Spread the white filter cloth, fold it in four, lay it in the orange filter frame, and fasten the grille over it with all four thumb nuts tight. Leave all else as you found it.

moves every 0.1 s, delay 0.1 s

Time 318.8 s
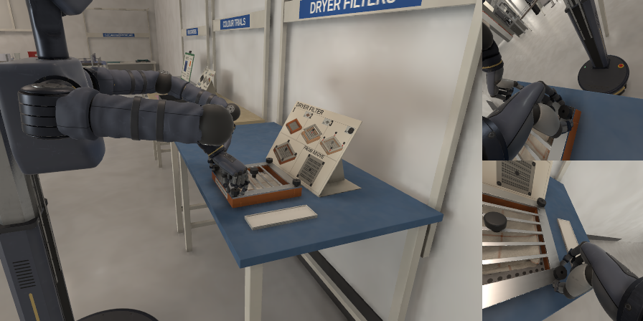C521 R496615489500600500593500464021t514522624i516572626m507544565r490542557l478541551e484542422 L477615543500600501544499590021t516478624i515429625m507455564r490457556l478458551e421539583

R500499499500450500500m499500506l500499502e502482459 L500500500500450500500m499500506r501503505l501501506
R500500499500452500500r500498503l500500502 L500500500500451499500r501502504e468485519
R500499500501458500500m500501503r500498504 L499499500499457499500l501501504
R500499500501464500500 L500498500499463499500m500500501r500500502l500500502
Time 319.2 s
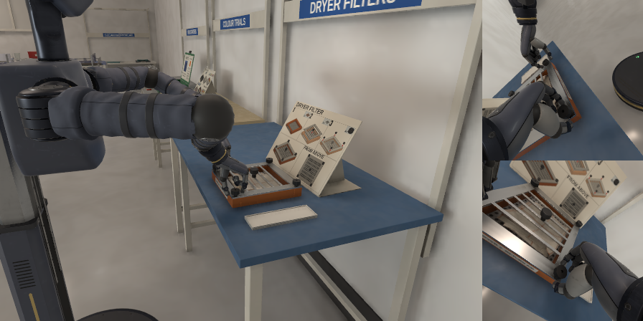C521 R496615489500600499589500545022t514521624i515573626m506543573r490540562l478539556e485535406 L477615543500600501462499593022t515479624i515427625m506457573r491461564l479460558e406535593

R500501499501469501500r500500502l500500502 L499501499500468499500m500500501l500500501
R501500499501478501500 L500499500500477499500m500500501r499499501e502473497
R502499500501485500500r500501501 L500499499500485500500
R501500500500488500500r500501501l501500501 L501500500500488500500r500499501
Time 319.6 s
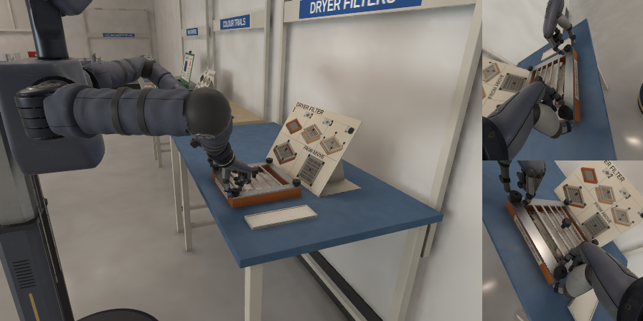C521 R496615488500600500563500578023t514521624i515573626m507544574r490539565l478539558e484530397 L477615543500600500428500569022t515479624i515427625m506457574r490460565l479461559e403525595

R500500500500489500500l501500501e500489502 L500501500500488500500e512478490
R500500500500489500500 L499500501500488500500e511478490
R500500500500488500500 L499499500500489500500
R500500500500488501500 L499500499500488501500
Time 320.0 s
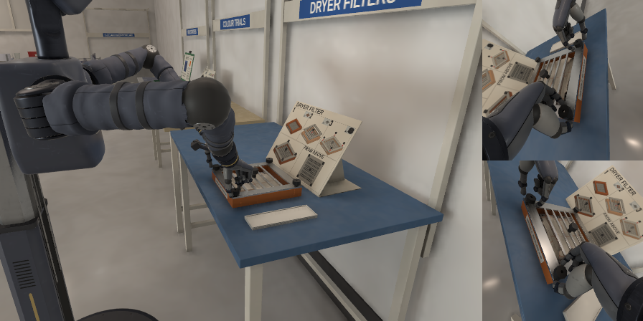C521 R496615488501600500548500588023t514521624i515573626m507544574r490540566l479539559e484526398 L476615543500600500417500555022t515479624i515427625m506457574r490460566l479461559e407515591

R500500500500489500500 L500500500500488500500
R499500501500490500500 L500500501500489500500
R499499501500490500500 L501499501500490500500
R500500500500491500500 L501500500500491500500
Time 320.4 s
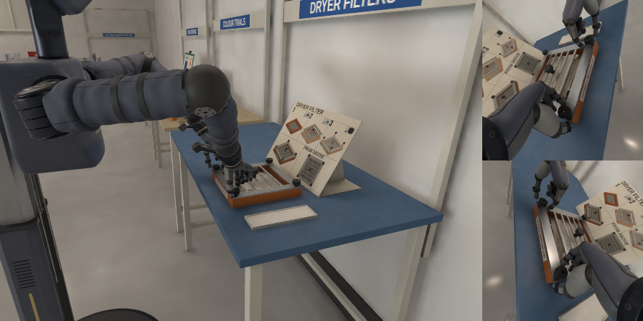C521 R496615489500600500532500595023t514521624i515573626m507544574r490540566l479539559e484520400 L476615543500600500408500540022t515479624i515427625m506457574r490460566l479461559e403521594

R500500499500492501500 L500500500500491499500
R499500498499491501500e497481519 L500500500500491500500
R500499501500491500500e498490512 L499500500500492500500
R501500502500492499500 L500500500500492500500
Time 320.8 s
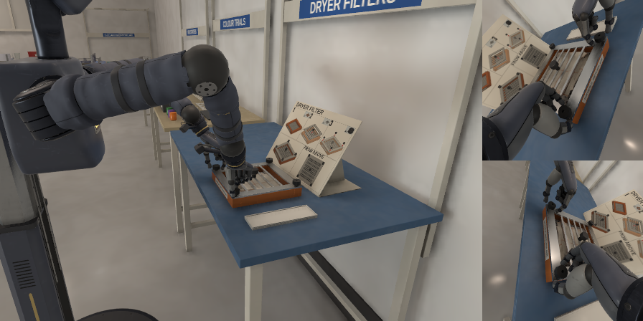C521 R496615488500600500519500598023t514521624i515573626m507544574r490540566l479539559e483512408 L477615543500600500404500527022t515479624i515427625m506457574r490460566l479461559e401526596

R501500500500492499500 L500500500500491500500
R500500498500492500500 L500499499500491500500
R500500498500491500500e502531478 L500499498500492500500
R499500500500491500500 L500500500500492500500
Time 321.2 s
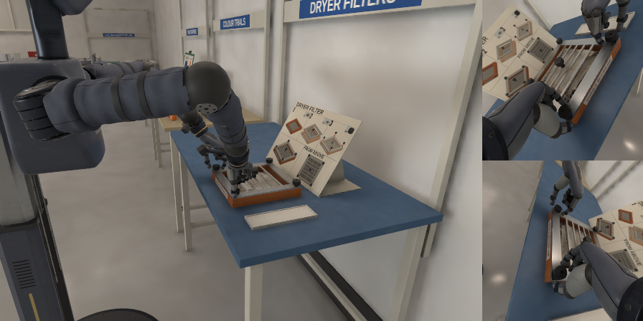C521 R496615489501600500507500600023t514521624i515573626m507544574r490540566l479539559e484519402 L477615543500600500401500514022t515479624i515427625m506457574r490460566l479461559e400530596

R500500500500486500500e500532486 L500501501500486500500
R500500501500475500500 L500500500500475500500
R500500499500467501500e497553495 L500500499501468500500
R501500499500461500500 L501500499501461500500
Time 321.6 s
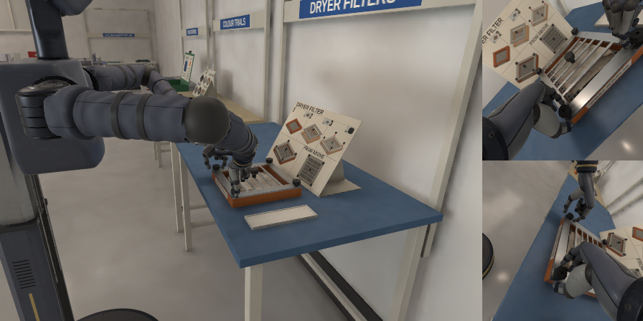C521 R496615489501600500477501597023t514521624i515573626m507544574r490540566l479539559e484534396 L476615543500600500401500485022t515479624i515427625m506457574r490460566l479461559e402533595

R502501498500455500500 L501500499500455500500
R500499501500451500500 L500500500500451500500e536514477
R499500502500450500500 L499501501500450500500e537510474
R499500502500450500500 L500500500501450501500e535508473
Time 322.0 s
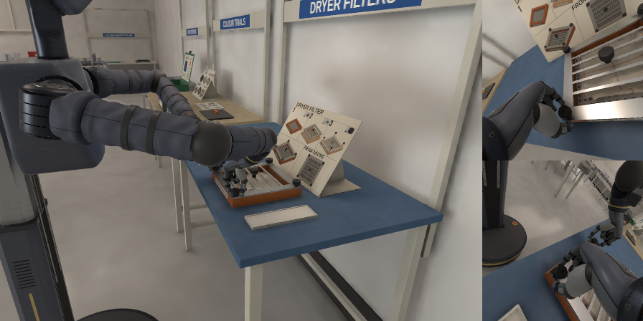C521 R496615488500600500420500560023t514521624i515573626m507544574r490540566l479539559e484548406 L477615543501600499434500425022t515479624i515427625m506457574r490460566l479461559e414539588

R500500501499450499500 L500500500501450501500
R500499500499455499500 L500500499500456501500e523511477
R500499500499463499500e495492538 L499501499500464501500
R500499501499476499500 L499499500501477501500
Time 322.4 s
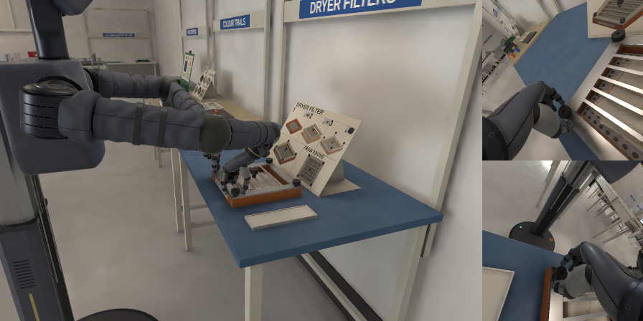C521 R496615488499600501400499495023t514521624i515573626m507544574r490540566l479539559e483549427 L477615543501600500498500400022t515479624i515427625m506457574r490460566l479461559e426544577

R501499501499490499500 L499500499500491500500
L500500499500498500500
hold
Rt501501500i500498500 Lt500499500
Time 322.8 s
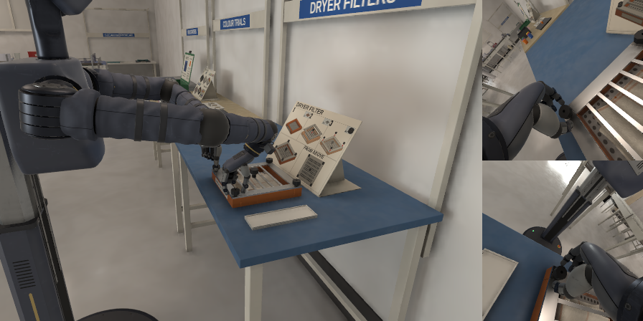C521 R496615489500600500402500480023t514521624i515573626m507544574r490540566l479539559e482547433 L476615543500600500513500401022t515479624i515427625m506457574r490460566l479461559e429546574

Rt501505500i500494500 L500500500500501500500t500495500i500505500
R499499500500501499500 L500500500500502500500
R499499500500502500500t500504500i500494500 L500500500500502500500t500495500
R500500499500503500500t500504500i500496499 L500500500500502500500t500496500i500505500
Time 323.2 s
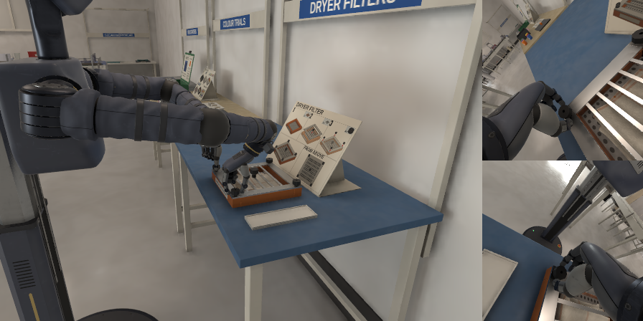C521 R496615489500600500402500480017t515524624i515568626m507544574r490540566l479539559e482546433 L477615543500600500511500401017t515476624i515430625m506457574r490460566l479461559e429546574

Rt500508498i501490497 L500500500500502500500t500500499i500501500
R500500500500502500500t502524492i503476491m500500497r500500497l500500498 L500500500500502500500t501483495i502517495m500500499r500500499l500500499
R500500500500510500500t504537485i506464483 L500500500500509500500t503468488i505531487m500500497r500500497l500500497
R500500500500521500500t504537484i507464482m500500497r500500497l501500497 L500499500500521500500t505459481i507539480l501500497
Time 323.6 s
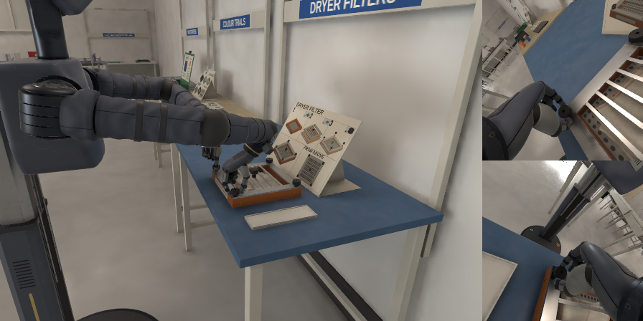C521 R496615489500600500401500486013t515527624i515565625m507544573r490540565l479539558e482547432 L477615543500600500507500400013t515473624i515433625m506457573r490460565l479461559e429546575

R500499500500532500500m500500497r500500497e505499469 L500499500500533500500m500500497r500500497
R500500500500543500500t506534486i506466484m500500497r500500497l501501498 L500499500500542500500t505460481i507539480m500500497r500500497l501499498
R500500500500548500500t507530488i505470487m500500497r500500497l500500498 L500499500500548500500t504462482i507538481m500500497l500500498e474485524
R501500500501549500500t507526491i504474490m500500497r500500497l500500498 L500499500500549500500t503465485i506535484m500500497r500500497l500500498
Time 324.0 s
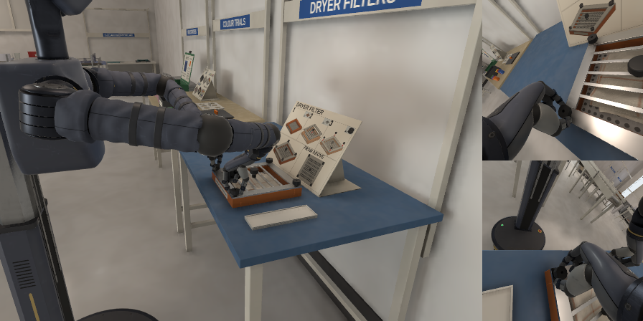C521 R496615488500600499408501539012t513528624i516564625m507544569r490540561l479540555e484547419 L476615543500600501454500411011t516471624i515434625m506457569r490460562l479460556e423542581

R501500500501550500500t506522493i504478492m500500497l500500498e499493451 L500499500499549500500t503469487i505532486m500500497r500500497l500500498e464484525
R500500499501550500500t504518495i502481494m500500497r500501497l500501498 L500499500499549500500t503472489i505529488m500500497l500499498
R499500498501544500500t506518495m500500497l500501498e498480469 L500499500500544499500t502475491i504526490m500500497r500499497l500499498e470487518
R500500499501535500500t506518495i501482494m500500497 L500499500500536499500t501476492i503524491l500499498
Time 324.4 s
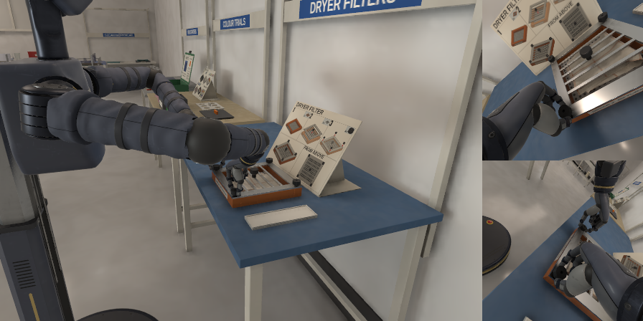C521 R496615489500600500459500591012t513527624i516565625m507544565r490541558l479540553e483544399 L476615543500600501406500466011t516471624i515434625m506457565r491460558l479460553e409535592

R500500499500530499500t506516496i502484495m500501498r499501499l500501499e500471493 L500499500499530500500t500478492i504523492m500499498e488496506
R500500499500529499500t504514496i501485495l500501499e502480499 L500499499499528500500t500478493i502522492r499499499l500499499e489489505
R499500499500526500500t504516496i502484495e500472505 L499500499499526500500m500499499
R499500498500523500500t503517495i502483495r500501499e501481505 L499499499500523500500r499498499
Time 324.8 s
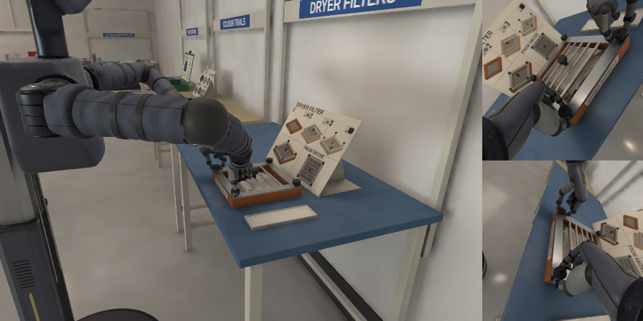C521 R496615489500600500505500600013t516527624i515565625m507545563r490542557l478542551e483534394 L477615543500600500401500513012t516472624i515434625m506456563r490459556l478459551e401530596

R499500499500522500500t503520494i503480493e499504496 L500499499500522500500
R499500499500522500500t504520494i503479493r500502499 L499500499500522500500t501477492i504524492
R499500499500519499500 L499499498500519500500
R500500499500515499500 L499500499499516501500t502475491i505525491e517473486
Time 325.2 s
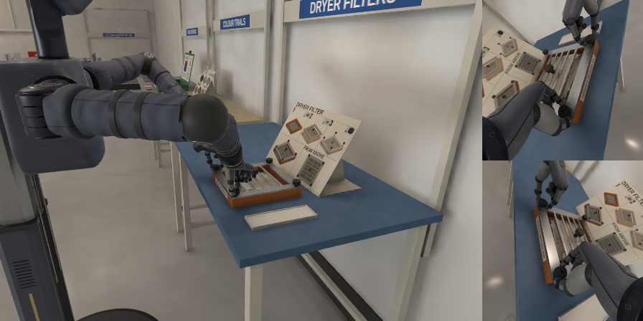C521 R496615489500600500537500593013t515528624i515565625m507545563r490543556l478542551e483532393 L476615543500600500410500545012t515472624i515434625m506455563r490457556l478458551e403522594

R499500499499513500500t504518494i503480493 L500499500500513500500
R499500499499513500500 L500499500501512499500t502477492i504524491
R499500499500513499500 L500500498500513500500t503474491i501526490e493518508
R499500499500513499500 L499500498500513500500t503473490i501526489
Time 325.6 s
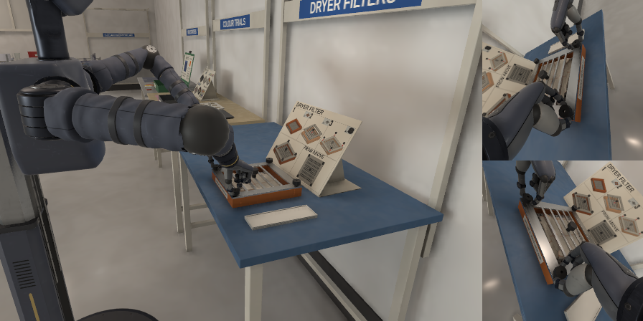C521 R496615489500600501555500583013t516528624i515565625m507545563r490543556l478542551e483537392 L477615543500600501421500562012t515472624i518434625m506455563r490457556l478458551e407516591

R499499500499513500500t503520494i504478493 L499499499500513500500i503526490
R499500500499514500500 L499499500500514500500t503475491i504524491
R499500499500522500500 L499500499500523500500
R499500499500532500500 L499499499500532500500
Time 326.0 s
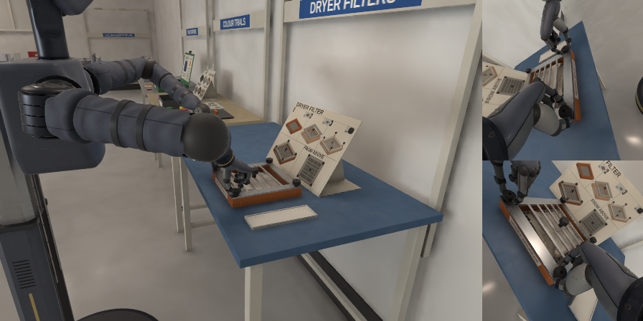C521 R496615489500600501573500569013t515527624i516565626m507545563r490543556l478542551e483541394 L477615543500600501437500578012t515472624i517434625m506455563r490457556l478458551e403526595

R499500500499538500500t503517495i502480493e503513528 L499499500500538500500
R499500500499544500500t503516496i502482494 L499500500500544500500t503476492i502523492
R499500500499548500500t503515496i502483495e501515542 L499500499500548500500e533512481
R499500500499550500500i502484495 L499499499500550500500t502477492i503522492
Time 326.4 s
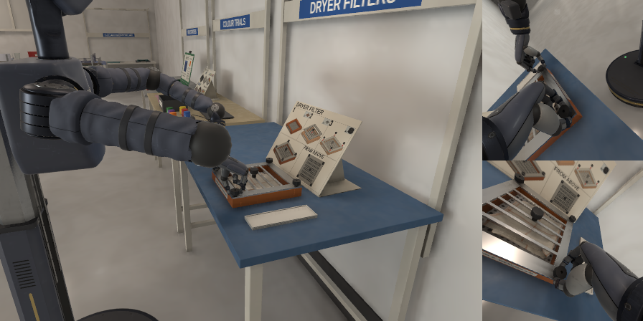C521 R496615489500600501597500523013t516527624i515565625m507545563r490543556l478542551e484548404 L477615543501600500484500599012t516472624i516434625m506455563r490457556l478458551e408537592

R499500500499550500500t503515496e495517544 L499500500501550501500t502479493i504521493e539505473
R499500500499550501500i502485495e495507543 L499500500501550501500t501480493i504520493
R499500500498546501500t503514496e496495540 L499499500501547500500t500480494i503519494
R498500500498539500500e497489532 L499499500501539500500i503520493
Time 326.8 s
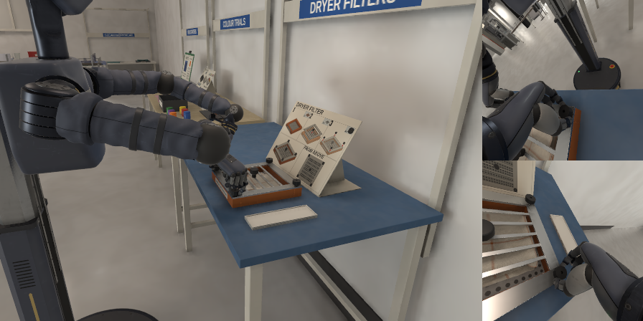C521 R496615488500600502582501443013t515527624i515565625m507545563r490543556l478542551e482553422 L477615542501600499564500577013t517472624i516434625m506455563r490457556l478458551e424539581

R498499500499528500500t503517495i503483495e498490521 L499499500502528500500t501477492i503522492
R499499500499514500500t503521493i503479493 L499499500502514500500
Rt503524492i504476491 Lt500476492
Lt500475492i504523492
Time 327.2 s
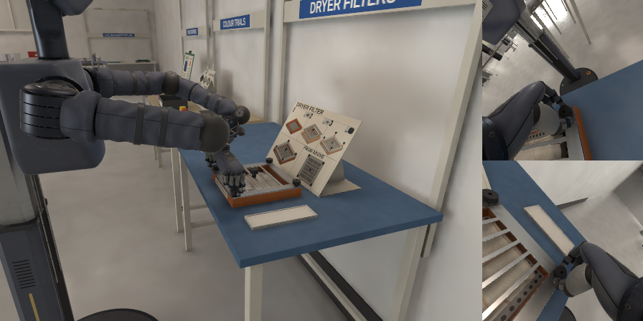C521 R496615488501600500558500419013t516527624i515565625m507545563r490543556l478542551e482550431 L477615542500600500586500551012t517472624i515434625m506455563r490457556l478458551e431539574

Rt503523492
Rt503522493i504477492 Lt500476492
hold
R499499500t502521493i502478492 Lt501478493i503521493
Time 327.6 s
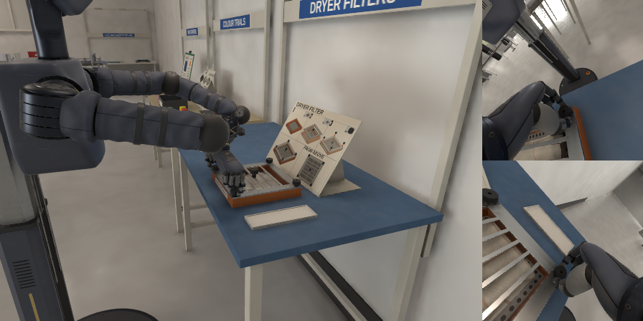C521 R496615488500600500558500419013t516527624i517565625m507545563r490543556l478542551e481550432 L477615543500600500586500552012t516472624i516434625m506455563r490457556l478458551e431539573

Rt502520494i501479493
Rt502519494i502480493
Rt502518495i503481494 Lt500480493i503520493
Rt502516495i503482494 Lt500480494
Rt501514497i502485496 Lt500483495i502516495
Rt501506499i501494499 L499499500500499500500t500493498i501507498
R499499500500498500500t500499500i500501500 L499499500500498500500t500501500i500499500
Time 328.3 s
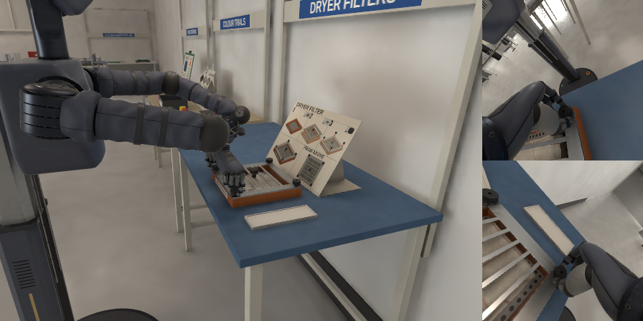C521 R496615488500600500558500419013t516527624i515565625m507545563r490543556l478542551e481550432 L477615543500600500586500552013t516472624i515434625m506455563r490457556l478458551e431539573

R499499500500488500500t500498500i500502500 L499499500500489500500t500502500i500498500
R499499500500476500500t500497500i500502500 L499499500500476500500t500503500i500497500
R499499500500465500500t500496500i500503500e507485479 L499500500500464500500t500503500i500497500e478499521
R500500500500456500500t499495500i500505500m500499504r500498504l501498502 L500500500500456499500t500505500i500496500m500501504r500501504l501502502
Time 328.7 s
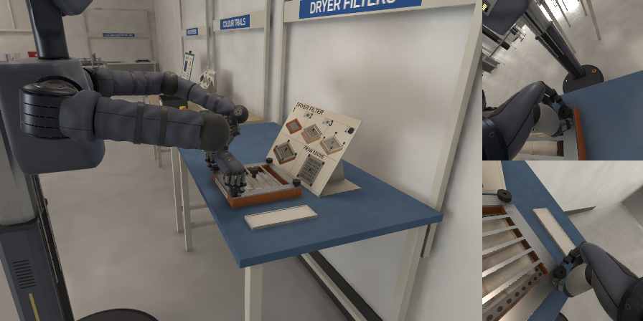C521 R496615489500600500573500431017t516525624i515569626m507545563r490543556l478542551e482548429 L476615543500600501574500567017t515476624i515431625m506455563r490457556l478458551e428540577

R500500500500451500500t499497500m500499506r500499503l501497503 L500499500499452499500t500503500m500502507l501502503e466497529
R500500499501451500500r500498507l500499504e505481461 L500499500499450499500m500501509r500502507l500502505
R500499499501451500500m499500506r500500504l500499503 L500499500500450500500l500500504
R500499499500451500500m499500505r500500504 L500499500499450500500m500499504r500500503l500500503e464489521
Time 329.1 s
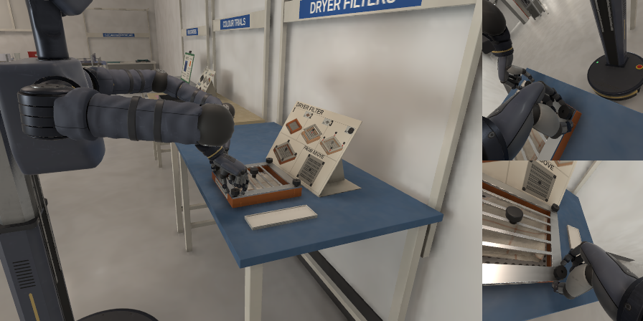C521 R496615489500600500600500496023t515521624i515573626m507544568r490542560l479539554e485540415 L477615543500600501512499599022t515479624i515428625m506457569r490459560l479460554e414538588

R500500499500456500500m500500505r500500502l500500502 L500500500499455499500r500500502
R500499500501462501500i500499500m500500502r500500502l500500502e497495481 L500500500500462499500m500500502r500500502l500500502e482479509
R500500500501466501500m500500502r500500502e498487479 L500500500500466499500
R502499499501474500500m500500501l501500502 L500499500500474499500m500500501r500500502
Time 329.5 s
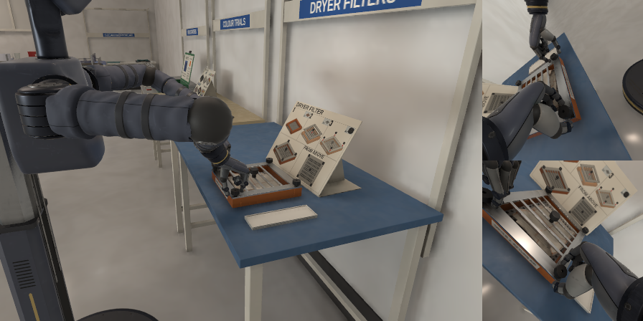C521 R495615488501600499584500554023t515521624i515574626m506544573r490541564l478539556e484535400 L476615543499600500453499588022t515479624i515427625m506457573r490459564l478460557e403532595

R502499500501484500500r500499501 L500499499500483499500l501500501
R500501500501488501500r500499501l501500502 L499501499500488500500
R501500500500489500500 L500500500500489500500
R500500500500489500500 L500500501500488500500l500501501e510479490
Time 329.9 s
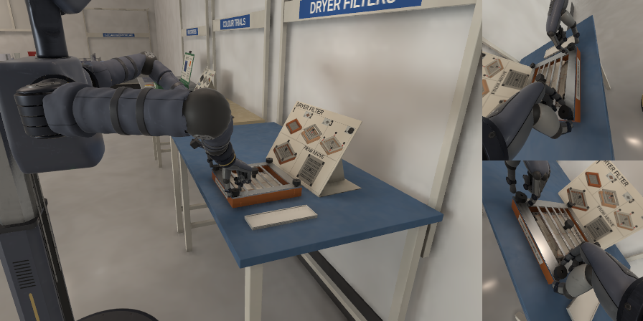C521 R496615488500600500559500581023t515521624i515573626m506544574r490541566l479539559e484530396 L477615542500600500424500565022t515479624i515427625m506457574r490459566l479460559e405521593

R500500500500489501500e500487504 L499499499500488501500
R500499500500489500500 L499499499500489501500
R500499500500488500500 L500500500500488500500
R499500500500488500500 L500501501500488500500
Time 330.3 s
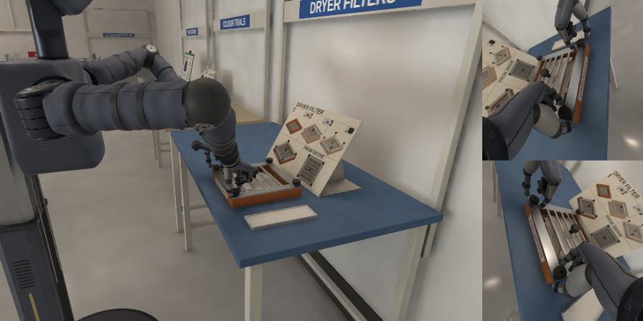C521 R496615488500600500544500590023t515521624i515573626m506544574r490541566l479539560e484525398 L476615542500600500414500551022t515479624i515427625m506457574r490459566l478461560e406516591

R500500501500488500500 L501500502500488499500
R500500500500488501500 L500499500500488499500
R500500499500488501500e497474521 L500500500500488500500
R501499500500489499500 L500500500500488500500
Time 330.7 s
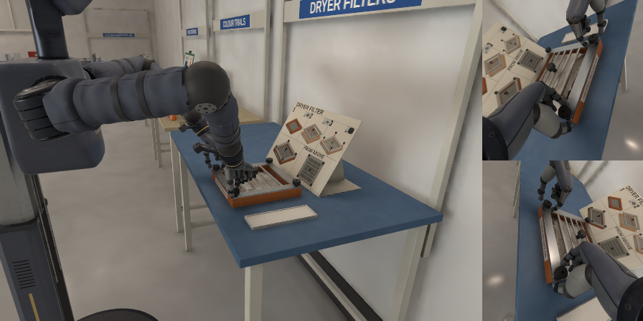C521 R496615489500600500526500597023t515521624i515573626m506544574r490541566l479539560e483517403 L476615543500600500406500534022t515479624i515427625m506457574r490459566l478461560e401525595

R501499500500489499500e501506496 L500500500500488500500
R499500500500488500500 L500500500500488500500
R500501499500487501500 L500500499500488500500
R500501498500485500500 L500500499500485500500
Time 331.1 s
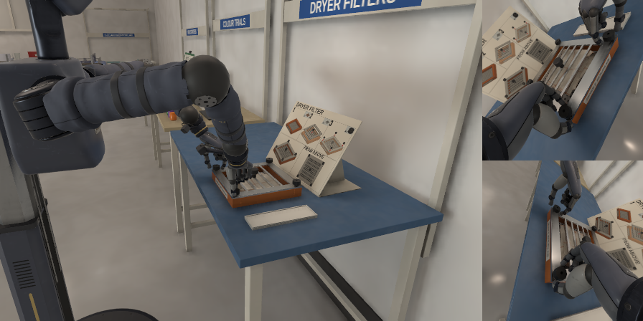C521 R496615489501600500511500599023t515521624i515573626m506544574r490541566l479539560e483519402 L476615543500600500402500518022t515479624i515427625m506457574r490459566l478461560e400530596

R500500499500477500500 L500500500500477500500
R500499501500470500500e500534497 L500500500500470500500
R500500500500465500500 L500500500500465500500
R500500500500458500500 L501500499500459500500
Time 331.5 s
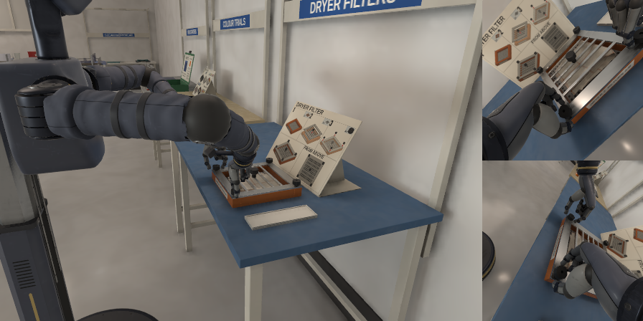C521 R496615488500600500475500597023t515521624i515573626m506544574r490541566l479539560e484534397 L476615543500600500402500482022t515479624i515427625m506457574r490459566l478461560e403534595

R500501500500452500500e503519535 L500501499501453500500e535513479
R500500500500450500500 L500500500501451501500
R500500501500450500500e500506549 L500500500500450501500e536508472
R500500501499450499500 L500500499500450501500
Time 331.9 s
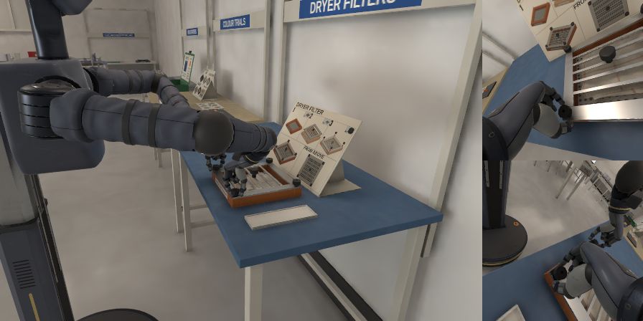C521 R496615488500600501419500559023t515521624i515573626m506544574r490541566l479539560e485543410 L477615543501600500435500424022t515479624i515427625m506457574r490459566l478461560e416541587

R500500500499452499500 L500499499501453501500e526512475
R500500500499460499500 L499500499500461501500
R501500500499471499500 L500500499500471500500
R500500499499485499500 L499501500500485500500
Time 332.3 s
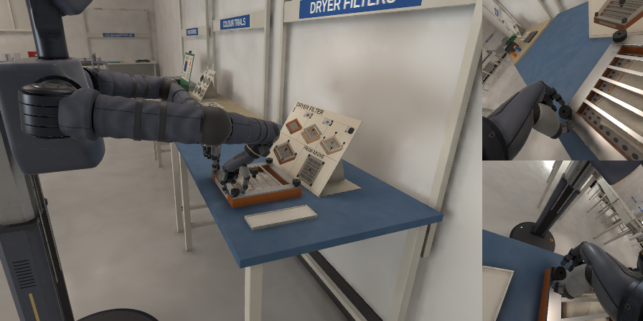C521 R496615489499600501400499493023t515521624i515573626m506544574r490541566l479539560e483545430 L477615543501600500499500400022t515479624i515427625m506457574r490459566l478461560e427545576

R500500499499495499500 L500500500
hold
hold
hold
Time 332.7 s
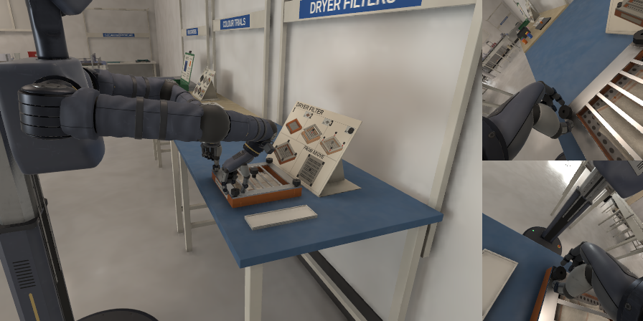C521 R496615488500600501402500479023t515521624i515573626m506544574r490541566l479539560e482545433 L477615543501600500513500401022t515479624i515427625m506457574r490459566l478461560e428547575

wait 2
R500501500
hold
R500500500
hold
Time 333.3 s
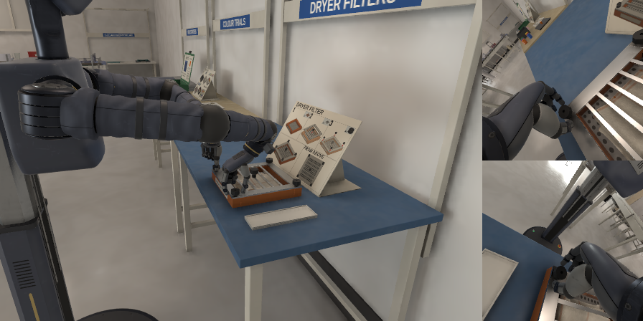C521 R496615489500600500402500479023t515521624i515573626m506544574r490541566l479539560e482545434 L477615543501600500512500401022t515479624i515427625m506457574r490459566l478461560e428547575

Rt500501500i500496500 Lt500499500i500501500
R500500500500501500500t500510500i500493500 Lt500490500i500510500
R500500500500502500500 L499500500500501500500t500493499i500507499r500500499l501500499
R500500500500502500500t500504500i500493500 L500500500500502500500t499500500i500501500r500501500l501500500
Rt500502499i500495499 L500500500500502500500t500496499i500505499
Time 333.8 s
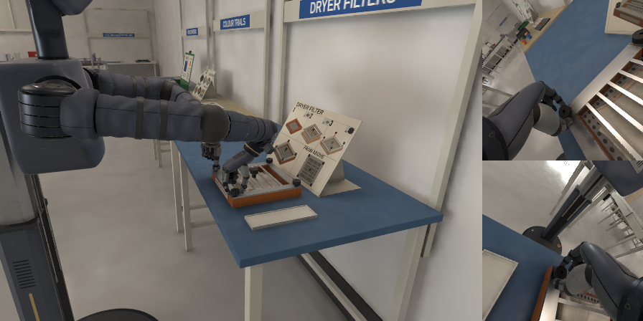C521 R496615489500600500402500481014t515527625i515568626m506544574r490541566l479539560e482545433 L477615543501600500511500401014t515474624i515433625m506457574r490459566l479461560e428547575

R499500500500502500500t502517494i503480493m500500498r500500498l500500498e501497500 L500500500500502500500t502479494i503522493m500500498r500500498l500499498
R500500500500503500500t504532488i506469486m500500497r500500497l500500497 L500500500500502500500t504464485i506536484m500500497r500500497l500500497
R500499500500510500500t504536485i507466484m500500497l501500497 L500500500500510500500t505459480i508541478m500500497r500500497l501500497e498492504
R500499500500521500500t505539482i508464481m500500497r500500497l501501497 L500499500500521500500t505460481i508540479m500500497r500500497l501499497
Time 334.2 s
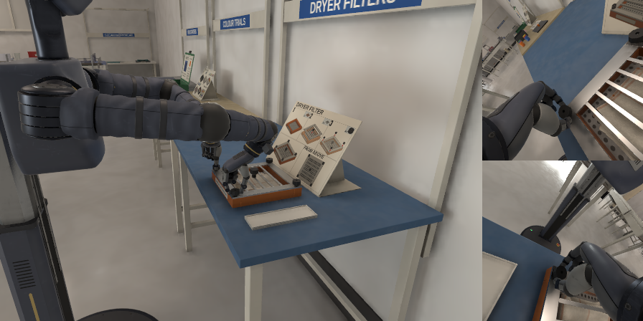C521 R496615489500600500401500486012t515527624i515564625m507544572r490540564l479539557e482544433 L477615543500600500506500400011t515472623i515435625m506457572r490460564l479461557e428547575

R500499499500533500500t504538483i507464482m500500497r500500497 L500499500500532500500m500500497r500500497l501499497
R500499499500542500500t504536484i507466483m500500497l500500498e506498457 L500500500500542500500t505461481i508539479m500500497r500500497
R500499500501546500500t504533486i506468485m500500497r500500497l500500498 L500499500500546500500t504463483i507537481m500500497r500500497l500500498
R500500500501547500500t505529489i505471488m500500497l500500498e502493452 L500499500500547500500t504466485i507535484m500500497l500500498e471485524
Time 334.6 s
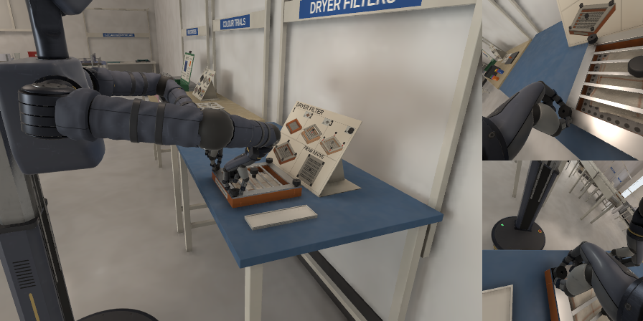C521 R496615489500600499408501539011t514528624i515565625m507544569r490540561l479540555e484544420 L477615543500600500454500411010t515471624i515435625m507457568r490460560l479460554e423542581

R500499499501548500500t505527490i504474489m500500497r500501497l500501498 L500500500500547500500t503468486i506533485m500500497r500499497l500500498
R500499499500548500500t505525491i504476490m500500497l500501498e498485460 L500500500500547499500t503470487i506531486m500500497l500499498e467486522
R500499500501544500500t504523492i504477491m500500497r500501498 L499499500500543499500t503471489i505530488m500500497
R500500499501538500500t504522493i504478492m500501498l500501499e499474482 L500500500500538500500t503472489i505529488m500499498r500499499
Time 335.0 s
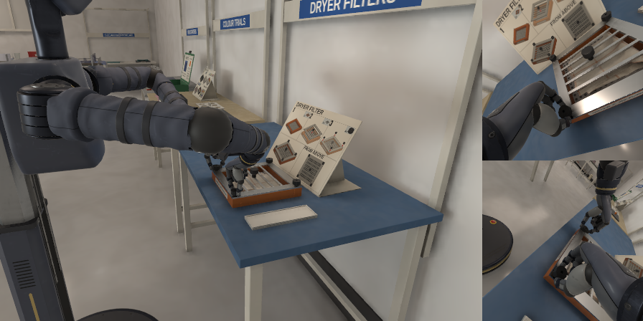C521 R496615489500600499456501590012t514528624i516565625m507544565r490541558l479541552e484540401 L477615543500600501407500463011t515471624i515435625m507456565r490459557l479460552e409535592

R499500499500533500500t505526491i503475490m500501498r499501499l500501499 L500500500499534500500l500499499
R500499500500523499500 L500499499499523500500m500499499r500499499
R499499500500513500500t505527490i503473489r499501499 L500499500499512500500t503473490i505529488r499499499
R499499499500508500500t507531488i502470487r500501499 L500499500499508500500i505528488r499499499
